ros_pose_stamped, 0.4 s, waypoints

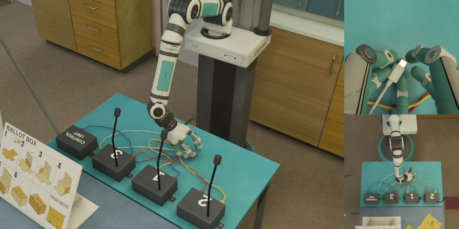R 547 173 808, -21 59 -78, 98 8 -20, 30, tips 0 -23 146, 22 -7 146, 13 18 146, -13 20 147, -23 -9 147. Base. Camera 1689 801 2053, -65 -42 -63, -54 84 -1
pose: {position: {x: 0.5472, y: 0.1727, z: 0.8077}, orientation: {x: -0.660, y: -0.673, z: -0.147, w: 0.299}}
gripper: {position: 0.0302}
thumb: {thumb_x: 0.0000, thumb_y: -0.0231, thumb_z: 0.1463}
index: {index_x: 0.0216, index_y: -0.0070, index_z: 0.1460}
middle: {middle_x: 0.0134, middle_y: 0.0178, middle_z: 0.1462}
ring: {ring_x: -0.0128, ring_y: 0.0201, ring_z: 0.1470}
little: {little_x: -0.0230, little_y: -0.0085, little_z: 0.1470}
base: {forward: 0.0000, left: 0.0000, turn_left: 0.000}

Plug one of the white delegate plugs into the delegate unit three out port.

pose: {position: {x: 0.5454, y: 0.1738, z: 0.8109}, orientation: {x: -0.644, y: -0.663, z: -0.168, w: 0.342}}
gripper: {position: 0.0427}
thumb: {thumb_x: 0.0000, thumb_y: -0.0284, thumb_z: 0.1464}
index: {index_x: 0.0279, index_y: -0.0091, index_z: 0.1463}
middle: {middle_x: 0.0166, middle_y: 0.0232, middle_z: 0.1464}
ring: {ring_x: -0.0193, ring_y: 0.0236, ring_z: 0.1465}
little: {little_x: -0.0283, little_y: -0.0082, little_z: 0.1463}
base: {forward: -0.0001, left: 0.0000, turn_left: 0.000}
